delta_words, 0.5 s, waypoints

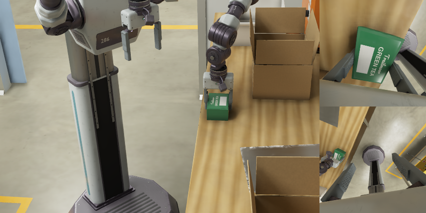R -91 685 1480, 0 100 0, -80 0 -60, 104. L 164 1050 1723, 0 100 0, -99 0 15, 79. Camera 1923, -3 52 86, 100 6 0

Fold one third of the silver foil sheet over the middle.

R right 0 L tipaway 0 open 21
